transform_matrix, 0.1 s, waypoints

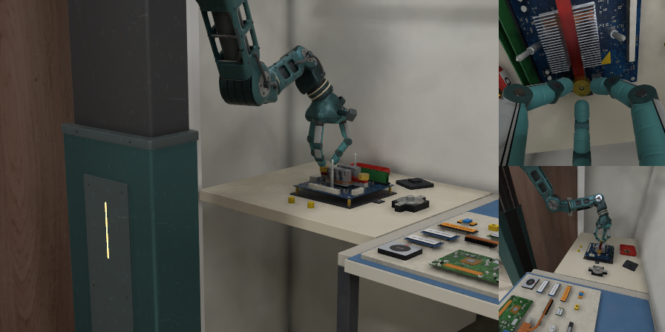R 530 51 77, 0 0 -100, -71 70 0, 23, tips 0 -21 152, 17 10 152, -16 10 151. Base. Camera -990 -1037 496, 73 64 -23, 66 -75 -1
matrix: -0.703 -0.711 -0.003 0.530 -0.711 0.703 -0.001 0.051 0.003 0.002 -1.000 0.077; gripper: 0.023; thumb: 0.000 -0.021 0.152; index: 0.017 0.010 0.152; middle: -0.016 0.010 0.151
base: 0.000 0.000 0.000

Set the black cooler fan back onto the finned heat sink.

matrix: -0.702 -0.712 -0.004 0.530 -0.712 0.702 -0.001 0.051 0.004 0.002 -1.000 0.079; gripper: 0.031; thumb: 0.000 -0.025 0.153; index: 0.021 0.013 0.153; middle: -0.022 0.012 0.153
base: 0.000 0.000 0.001
